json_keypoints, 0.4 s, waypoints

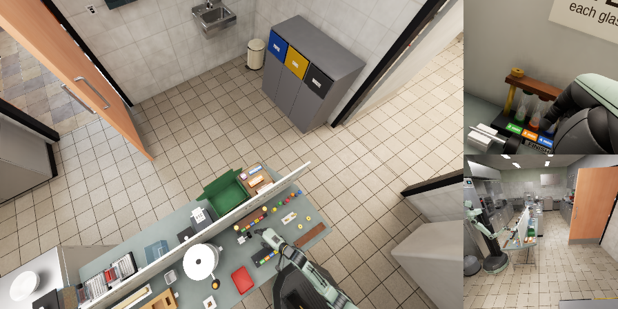R -150 628 94, -35 25 -90, -1 96 27, 37, tips 19 18 149, 19 95 150, 8 53 89, -14 48 79. Base. Camera -260 671 1353, 18 38 -91, 86 -50 -4
{"arm": {"points": [-108.6, 598.1, 202.5, -149.8, 601.0, 86.4, -150.5, 655.5, 101.8], "thumb": [19.0, 18.1, 149.0], "index": [19.1, 94.8, 150.1], "middle": [8.1, 52.9, 89.3], "ring": [-13.5, 48.1, 79.4]}, "base": [0.0, 0.0, 0.000]}

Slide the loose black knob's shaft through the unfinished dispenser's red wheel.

{"arm": {"points": [-139.7, 634.0, 153.1, -180.4, 638.7, 36.8, -180.2, 692.8, 52.6], "thumb": [19.1, 18.2, 149.0], "index": [18.9, 94.3, 150.1], "middle": [8.0, 52.6, 88.8], "ring": [-13.6, 48.1, 79.5]}}
